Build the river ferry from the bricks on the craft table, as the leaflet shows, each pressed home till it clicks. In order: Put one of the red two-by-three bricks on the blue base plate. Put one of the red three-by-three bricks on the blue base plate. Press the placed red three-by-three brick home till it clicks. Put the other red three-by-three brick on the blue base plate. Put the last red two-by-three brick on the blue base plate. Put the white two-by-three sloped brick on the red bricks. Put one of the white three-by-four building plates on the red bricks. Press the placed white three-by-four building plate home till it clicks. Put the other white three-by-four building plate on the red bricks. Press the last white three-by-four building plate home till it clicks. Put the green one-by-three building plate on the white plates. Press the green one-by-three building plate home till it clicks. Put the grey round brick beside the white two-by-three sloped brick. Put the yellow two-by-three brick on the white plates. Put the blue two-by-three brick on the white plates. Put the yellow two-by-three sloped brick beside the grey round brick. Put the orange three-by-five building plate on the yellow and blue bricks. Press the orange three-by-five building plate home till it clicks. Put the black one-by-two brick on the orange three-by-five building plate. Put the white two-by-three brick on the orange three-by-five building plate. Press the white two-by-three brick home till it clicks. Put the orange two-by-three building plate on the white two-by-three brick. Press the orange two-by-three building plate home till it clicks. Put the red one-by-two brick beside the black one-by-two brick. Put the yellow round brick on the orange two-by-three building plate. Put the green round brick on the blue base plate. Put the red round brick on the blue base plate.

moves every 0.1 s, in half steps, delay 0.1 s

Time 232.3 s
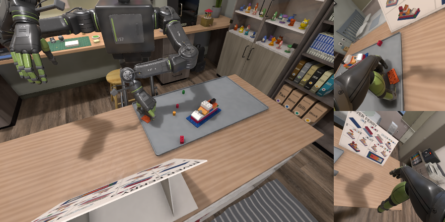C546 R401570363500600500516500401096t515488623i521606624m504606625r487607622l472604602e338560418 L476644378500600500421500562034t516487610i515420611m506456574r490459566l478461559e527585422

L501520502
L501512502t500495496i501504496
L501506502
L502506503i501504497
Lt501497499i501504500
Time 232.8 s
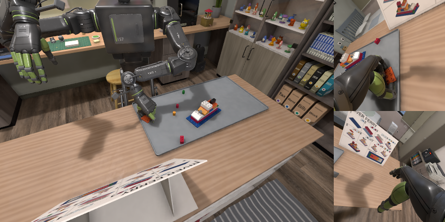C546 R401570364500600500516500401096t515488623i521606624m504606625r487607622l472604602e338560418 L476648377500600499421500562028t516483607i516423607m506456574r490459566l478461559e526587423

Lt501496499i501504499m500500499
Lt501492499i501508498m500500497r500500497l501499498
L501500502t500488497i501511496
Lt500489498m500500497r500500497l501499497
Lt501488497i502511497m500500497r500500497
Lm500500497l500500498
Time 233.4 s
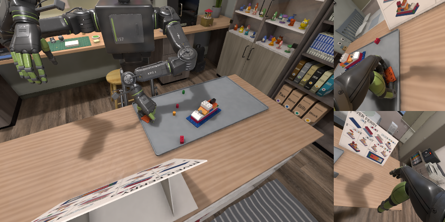C546 R401570364500600500516500401096t515488623i521606624m504606625r487607622l472604602e338560418 L476648378500600499421500562026t516482607i516424607m506456570r490459562l479460556e526587423

Lm500500497r500500497l500500498
L501498502
L503492500t500489497m500500497r500499497l500499498
L503480500
L506460501m500500497r500499497l500499498e506478495
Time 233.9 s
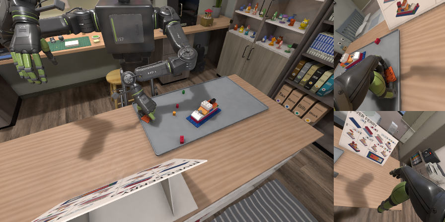C546 R401570363500600500516500401096t515488623i521606624m504606625r487607622l472604602e338560418 L476646377500600500421500562026t517481607i517424607m506456566r490459558l479460553e527586422

L511440504e515462493
L529424505498502501500e534430495
L552416508498504501500m500499498r499499499l500499499e552408503
L578424511500506500500e575418523
L599442515501508502500e594450547
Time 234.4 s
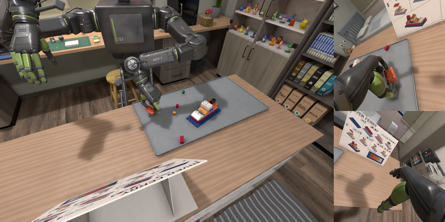C546 R401570363500600500516500401096t515488623i521606624m504606625r487607622l472604602e338559418 L487627379500600498423501564027t517481607i517424607m506455563r490458556l478458551e539568424

L615460516500510503500e604470567
L619474515498510501500e599480578
L621486516498510501500e591488586
L619492515498510501500e582502594
L621498516498510501500e575502601
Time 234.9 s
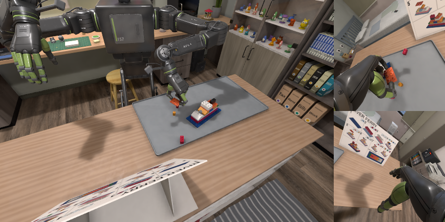C546 R401570364500600500516500401096t515488623i521606624m504606625r487607622l472604602e338560418 L519621382498600498430500571027t517481607i517424607m506455563r490458556l478458551e565564446

L621498516498510501500e563494603
L621498516498510501500
L613500517498510501500
L582510513498508501500
L550514507
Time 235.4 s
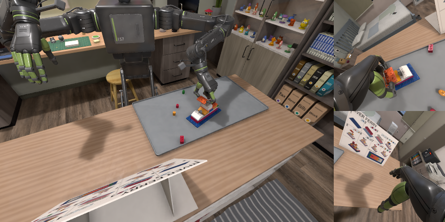C546 R401569364500600500516500401096t515488623i521606624m504606625r487607622l472604602e338560418 L549622386496600497437500577027t517481607i517424607m506455563r489458556l478458551e577564471

L525514503
L507512502
L498508501
L498502501
hold
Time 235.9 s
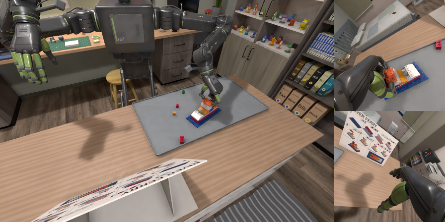C546 R401570364500600500516500401096t515488623i521606624m504606625r487607622l472604602e338560418 L552625386496600497437500577027t517481607i517424607m506455563r489458556l478458551e578565473

hold
L500500503488502514500
L499502506479502526500
L500502507485500519500
L500502503493500508500
hold
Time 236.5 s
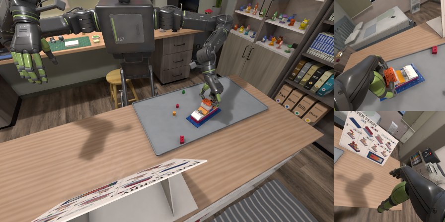C546 R401569364500600500516500401096t515488623i521606624m504606625r487607622l472604602e338559418 L552626387484598487437500578027t517481607i517424607m506455563r489458556l478458551e579565480

L498502501
L498502501
L498504501
L500504503
hold
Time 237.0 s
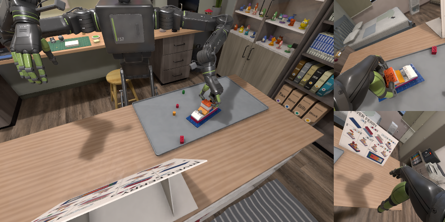C546 R401569364500600500516500401096t515488623i521606624m504606625r487607622l472604602e338560418 L552627386484598486437500578027t516481607i517424607m506455563r489458556l478458551e579566480

hold
L498500501t500492498i501509498
L498498501t500497499i500503499
Lt499501500i500499500
Lt499502500i500497500
L500498503t499502501
